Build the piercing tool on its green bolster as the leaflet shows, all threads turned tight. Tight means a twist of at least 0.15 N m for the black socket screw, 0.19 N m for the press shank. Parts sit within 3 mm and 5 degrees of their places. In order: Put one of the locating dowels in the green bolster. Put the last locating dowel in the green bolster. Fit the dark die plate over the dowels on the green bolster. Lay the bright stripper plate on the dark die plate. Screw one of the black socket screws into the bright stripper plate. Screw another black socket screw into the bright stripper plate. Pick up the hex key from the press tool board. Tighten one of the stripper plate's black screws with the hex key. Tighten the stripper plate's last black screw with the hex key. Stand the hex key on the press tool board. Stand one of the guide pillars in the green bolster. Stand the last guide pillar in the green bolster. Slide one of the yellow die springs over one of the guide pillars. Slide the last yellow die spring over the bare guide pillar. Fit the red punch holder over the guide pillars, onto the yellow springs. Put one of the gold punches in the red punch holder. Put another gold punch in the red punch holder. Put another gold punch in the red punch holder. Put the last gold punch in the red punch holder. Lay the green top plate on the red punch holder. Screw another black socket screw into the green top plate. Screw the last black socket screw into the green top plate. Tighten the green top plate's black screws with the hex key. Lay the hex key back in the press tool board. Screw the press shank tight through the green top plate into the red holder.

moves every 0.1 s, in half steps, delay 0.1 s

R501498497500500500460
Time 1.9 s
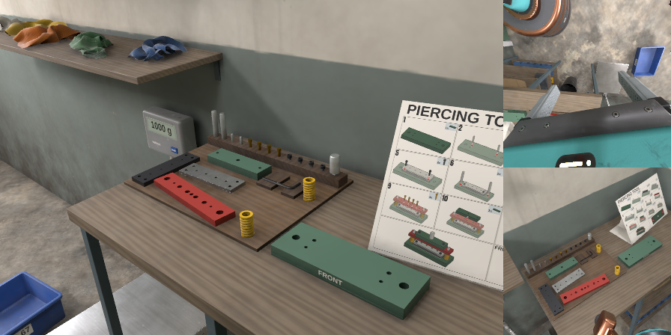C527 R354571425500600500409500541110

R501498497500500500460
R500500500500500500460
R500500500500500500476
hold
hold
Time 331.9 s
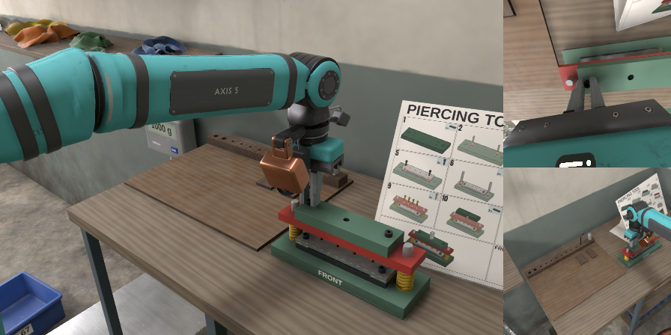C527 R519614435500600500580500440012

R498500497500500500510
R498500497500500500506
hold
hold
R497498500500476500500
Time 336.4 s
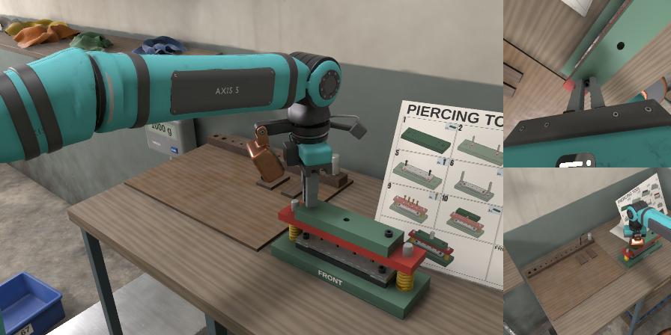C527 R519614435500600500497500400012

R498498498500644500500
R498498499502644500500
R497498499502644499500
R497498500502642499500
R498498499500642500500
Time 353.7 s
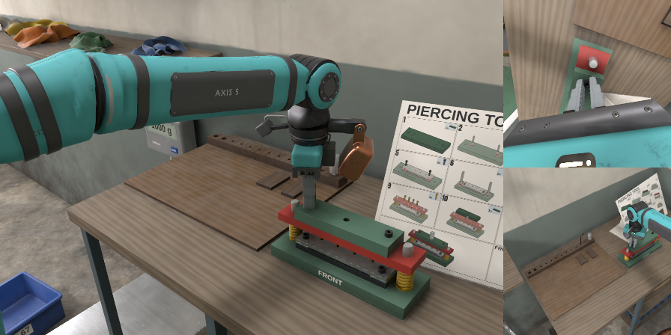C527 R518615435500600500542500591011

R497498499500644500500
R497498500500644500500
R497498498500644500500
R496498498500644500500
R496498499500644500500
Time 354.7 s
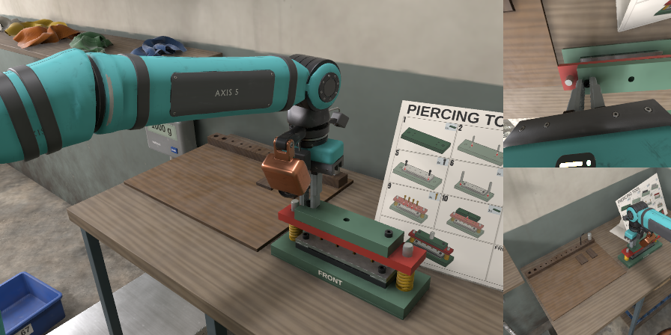C527 R519615435500600500580500440011

hold
hold
R497498500500500500510
R497498500500500500507
hold
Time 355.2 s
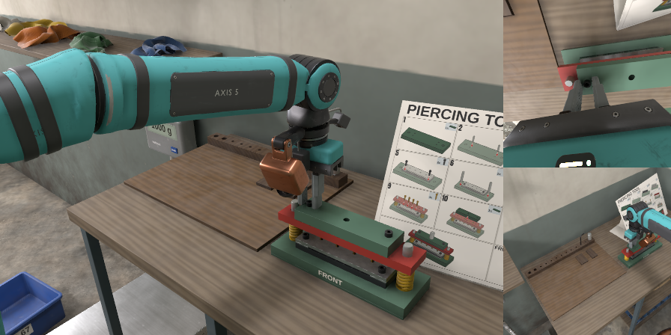C527 R518615435500600500580500440018

hold
R497498500500476500500
R497498500500436500500
R497498500500400500500
R496496498500378500500
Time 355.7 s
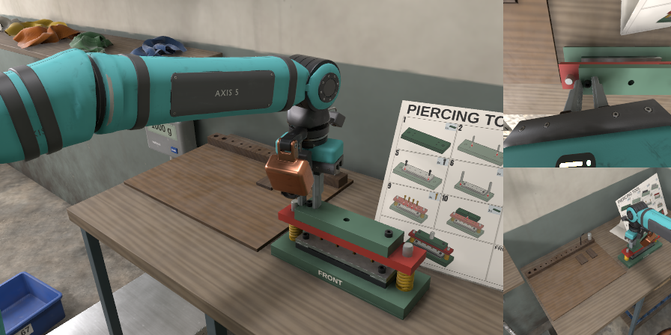C527 R518615435500600500594500465018

R497496497500372500500
R498496498500368500500
R498498498500368500500
R498498500500368500500
R498498499501370498500
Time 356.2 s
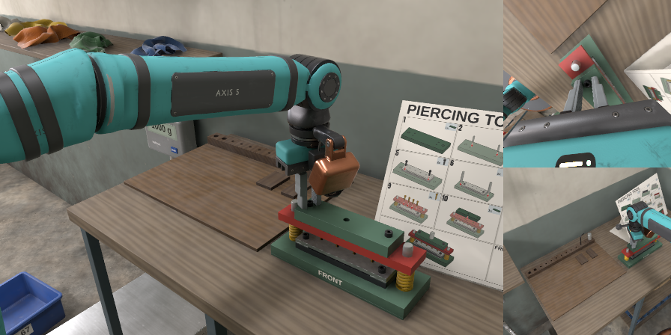C527 R518615435499600500583501555018

R498498499501370498500
R499498499501368499500
R497496499500368500500
R497496499500392500500
R498496498500432500500
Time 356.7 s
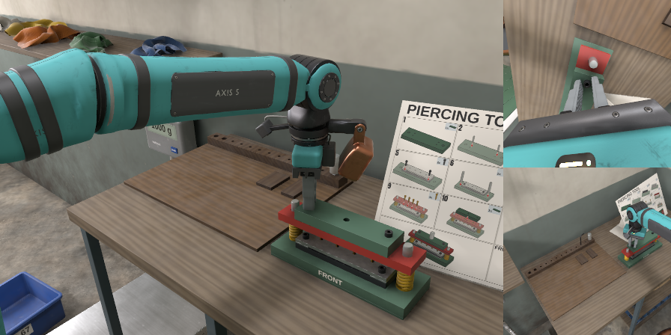C527 R518615435500600500506500600018

hold
hold
R498498500500498500482
hold
hold
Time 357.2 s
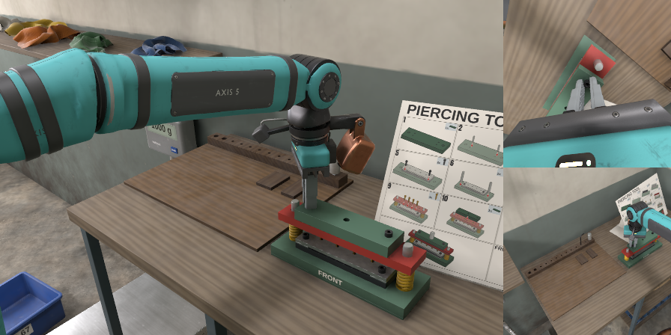C527 R519615435500600499492500600012

hold
R498498500500524500500
R496498500500564500500
R496498500500602500500
R498498498500622500500
R498498498500630500500
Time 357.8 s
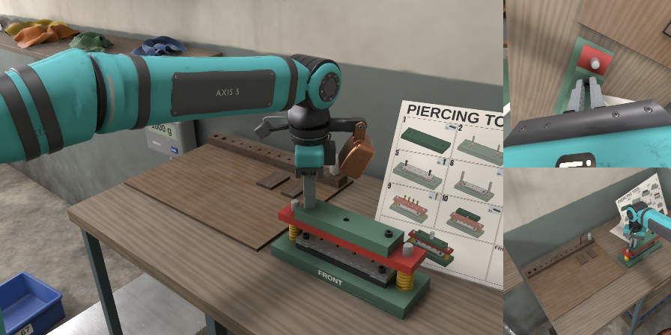C527 R518615435500600500529500596011

R497498499500630500500
R497498499500630500500
R497498500500630500500
R498498499500632500500
R496498498500632500500
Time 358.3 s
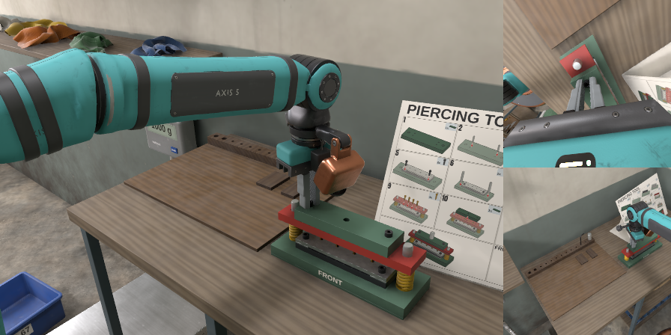C527 R518615435500600500595500532011

R496498499500632500500
R498498500500632500500
R498498498500608500500
R497498499500568500500
hold
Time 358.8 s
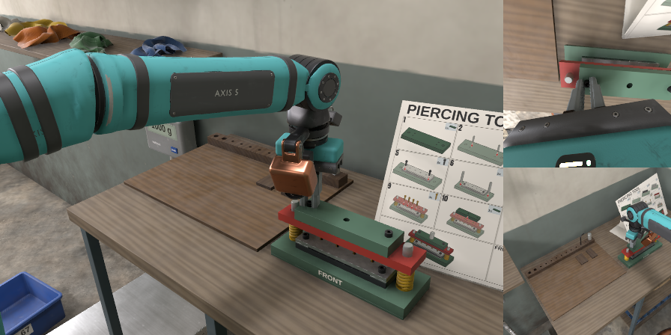C527 R519615435500600500584500446012

hold
hold
hold
R497498500500502500510
R497498500500502500506
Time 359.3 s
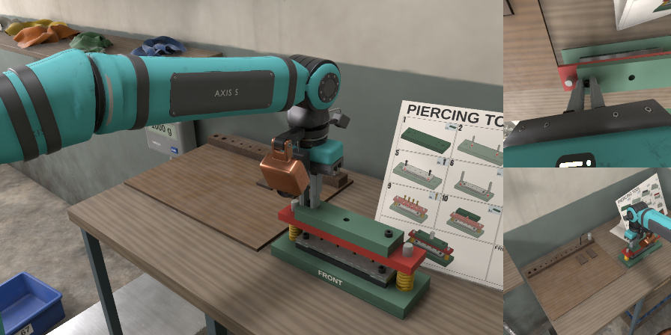C527 R518615435500600500580500440015

hold
hold
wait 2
R497482500
R498466504500496500500
R503454523500482500500
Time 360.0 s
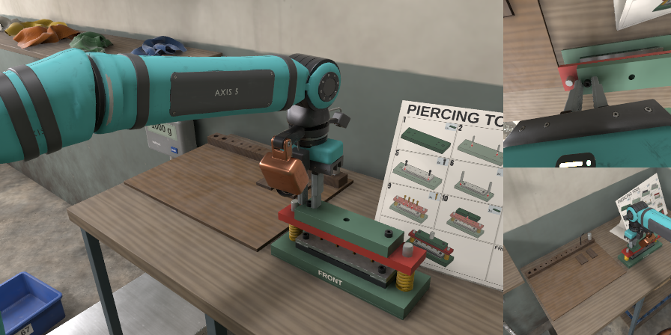C527 R518613435500600500580500440018

R507452550502466499500
R512464582502446499500
R517478605503432498500
R520490619504422498500
R520498624504418500500
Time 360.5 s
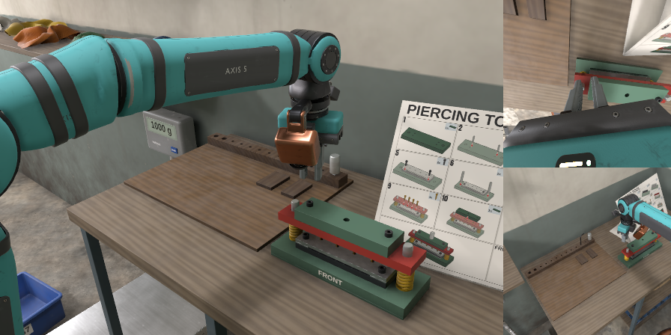C527 R522607452500600501596500474018

R519500623504418501500
R518502623504418499500
R519504624504418500500
R518504624504418500500
R518504625504418501500
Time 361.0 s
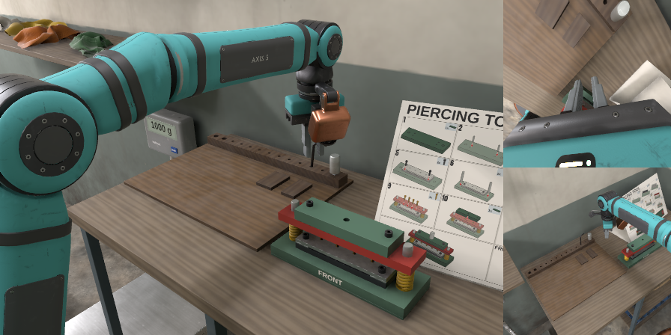C527 R526607478498600503594501533018

R518504623506420502500
R519506621505420503500
R516510618503422502500
R516512607504430501500
R512514591503440500503
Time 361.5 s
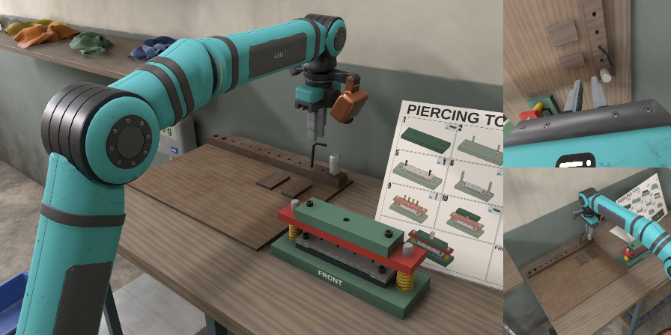C527 R530610503495600503561501579018

R508514562503456500500
R504516540503472501500
R502510520501486502500
hold
hold
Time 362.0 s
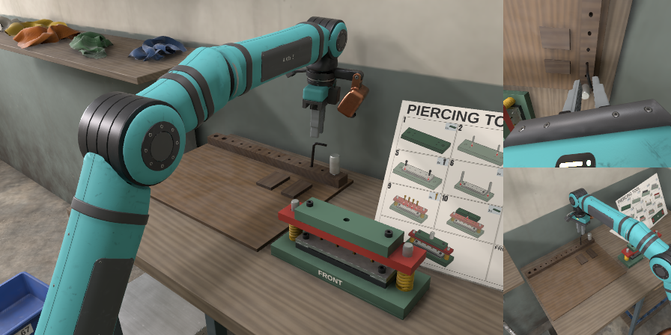C527 R532613513493600503543501590021

hold
R497514499503502501500
R497530499504502503500
R497546499502502504500
R496552502501502502500
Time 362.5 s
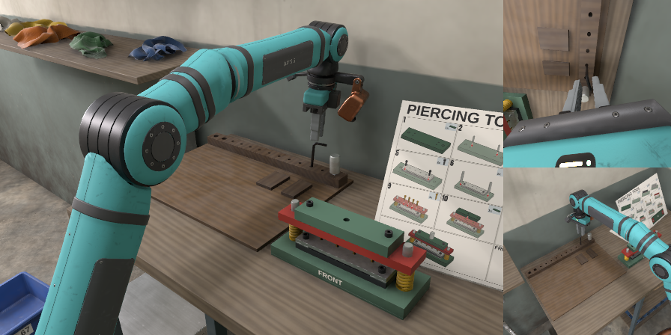C527 R532617513492600504544500590021

R494556501
R492554502
R494546501
R496534500
R496518500
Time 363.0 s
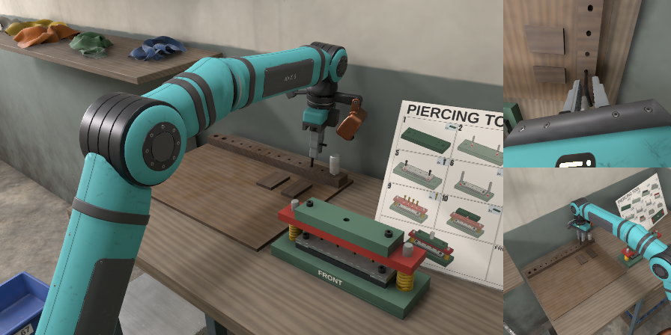C527 R531628513491600504544500590021

hold
hold
R497498499500500500479
hold
hold
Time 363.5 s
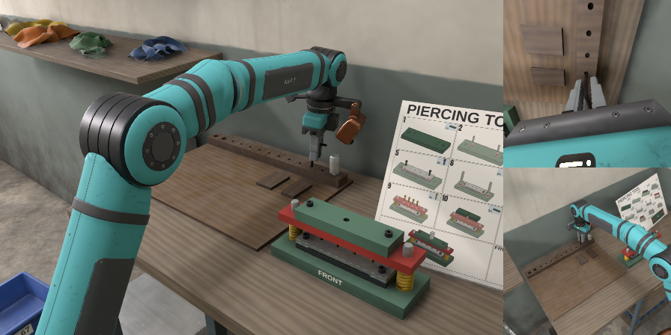C527 R531629513491600504544500590005

hold
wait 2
R497486499
R497472499
R497454499
R499440498
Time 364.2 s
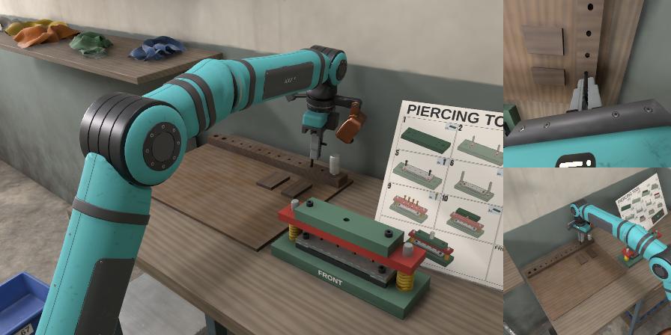C527 R531627513491600504544500590005

R499418494
R500400487
R502388468500496500500
R507386445499494498500
R512400419499492498500
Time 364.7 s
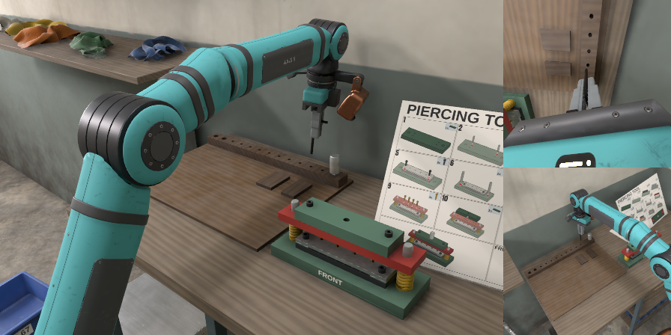C527 R532609510491600504543500590005

R516420397499490498500
R518444382498490496500
R520464371498488496500
R519480366498488496500
R521488364499488496500
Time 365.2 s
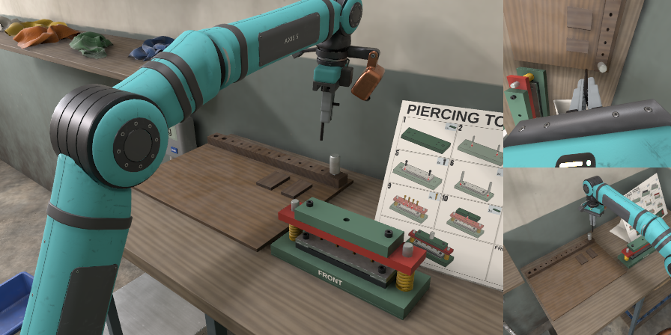C527 R536595488493600503537500593005

R521492364499488496500
R519492365499488496500
R521492364496486495500
R521492363496486495500
R520494365496488495500
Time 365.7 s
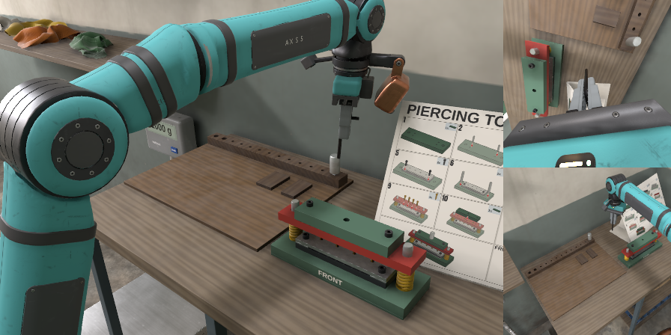C527 R540594460495600502528500596005

R520494364499488496500
R521494365499488496500
R521494365499488496500
R522496366499488496500
R520498369497488496500
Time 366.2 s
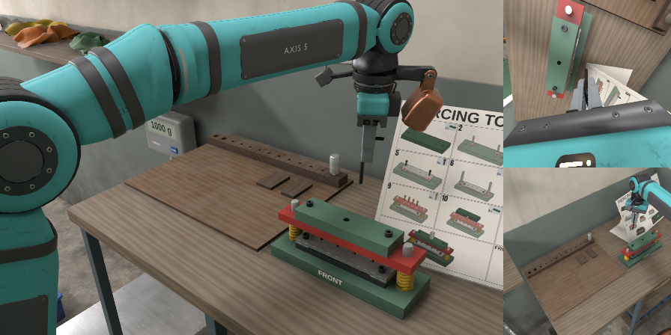C527 R545594431497600501519500598005

R517502381497488496500
R513506398497490496500
R509510428
R506510453500496498500
R503508475
